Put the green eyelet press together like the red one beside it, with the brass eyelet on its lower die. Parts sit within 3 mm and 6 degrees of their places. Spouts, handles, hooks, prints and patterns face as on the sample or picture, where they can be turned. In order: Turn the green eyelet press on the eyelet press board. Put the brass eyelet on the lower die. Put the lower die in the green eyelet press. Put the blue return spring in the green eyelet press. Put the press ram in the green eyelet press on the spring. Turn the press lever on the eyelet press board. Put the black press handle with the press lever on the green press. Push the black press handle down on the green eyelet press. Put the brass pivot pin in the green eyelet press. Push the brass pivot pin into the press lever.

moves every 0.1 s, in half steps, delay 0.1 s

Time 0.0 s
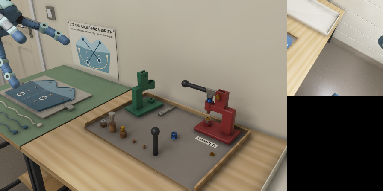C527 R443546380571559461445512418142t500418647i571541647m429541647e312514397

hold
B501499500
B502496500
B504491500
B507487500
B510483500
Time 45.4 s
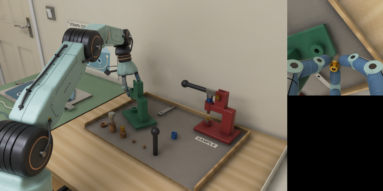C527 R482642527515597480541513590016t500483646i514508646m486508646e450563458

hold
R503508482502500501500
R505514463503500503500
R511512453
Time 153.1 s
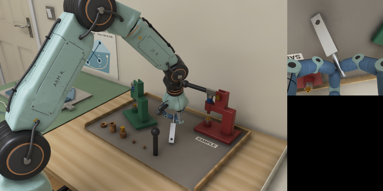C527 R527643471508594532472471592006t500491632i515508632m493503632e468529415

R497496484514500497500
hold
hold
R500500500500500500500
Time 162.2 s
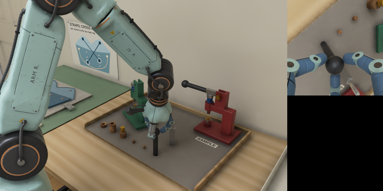C527 R506637442494595530533473591029t500478647i519511647m479512647e453516399

Rt500501499i498498499m502499499
Rt500517491i478487486m522488487
Rt500530480i463478468m537479470
Rt500538473i457475456m543475458
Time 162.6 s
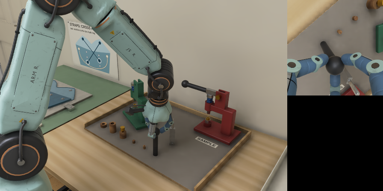C527 R506637442494595530533473591024t500480646i517510646m481511646e453516399

Rt500536474
Ri458476458m542475461
Rm541475461
Rt500535475
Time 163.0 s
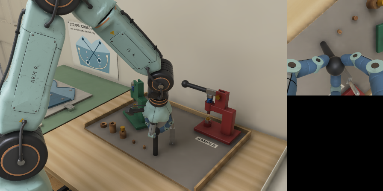C527 R506637442494595530533473590023t500481645i516509646m483511645e453516399

hold
R501494498
R501478498
R499460497
R499448497
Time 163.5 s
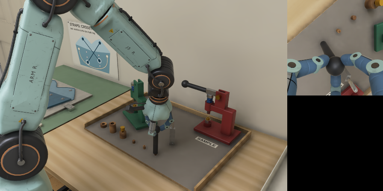C527 R507634442494595531533473590023t500481645i516509645m483511645e452516399

R502442501499496502500
R516432514499482502500
R532424529500464500500i457477458m541474461
R543422539500450500500
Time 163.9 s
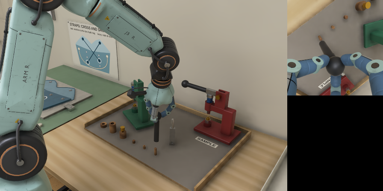C527 R509620444491595530525473593022t500482645i516509646m483511645e447514396

R551424547500440500500
R554428550500438500500
R547440545500446500500
R533476532500462500500
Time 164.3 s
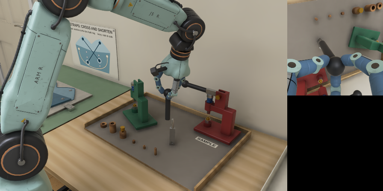C527 R519603453479595523483474595022t500482645i516510646m482511645e456518401

R517510517500480500500
R506514507502492501500
hold
R500502500
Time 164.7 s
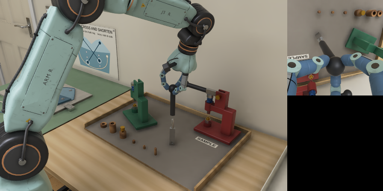C527 R523603456476595520470473592022t500482645i516510646m482511645e463522405

hold
Rt500534476m541473460
hold
R500500500503504499500
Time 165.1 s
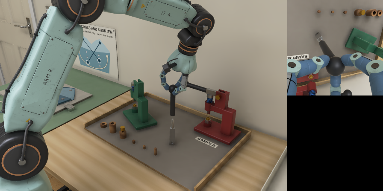C527 R523603456476595520470473592022t500482645i516510645m482511645e463522405

R500504500504508500500
R501506498506512500500
R503506499506512500500
R502504501504508500500
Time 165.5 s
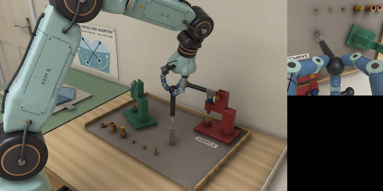C527 R523604456478594526477469592022t500482645i516510645m482511645e462521404

hold
hold
R500498500500498500500
R500498500501490498500
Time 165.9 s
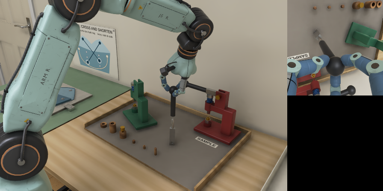C527 R523605457479594527478469592022t500482645i516510645m482511645e462521404

R500500500501482498500
R500500500502480501500
R499500502502482501500
R500500500500488500500
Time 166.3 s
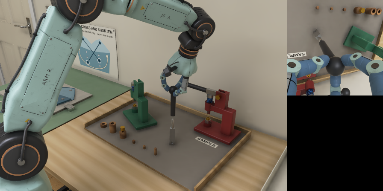C527 R523605457476594525467468589022t500482645i516510645m482511645e463522404

hold
hold
R499508502500504500500
R499516502500506500500
